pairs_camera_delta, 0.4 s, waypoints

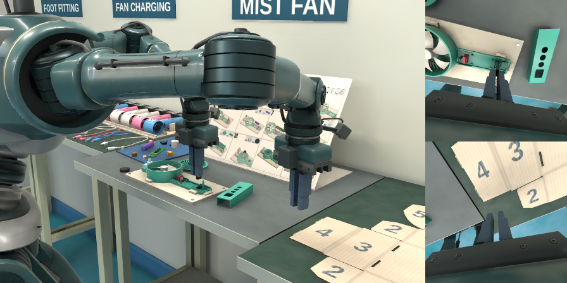R 166 115 892, 0 96 27, 52 23 -82, 10. L -39 73 1171, 1 96 28, 70 20 -69, 4. Base. Camera 452, 0 -96 -27

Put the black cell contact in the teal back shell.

R: position x=+0 y=+0 z=+0 | L: position x=+0 y=+18 z=+6 grip=-4 | base forward=+0 left=+0 turn_left=+0.0
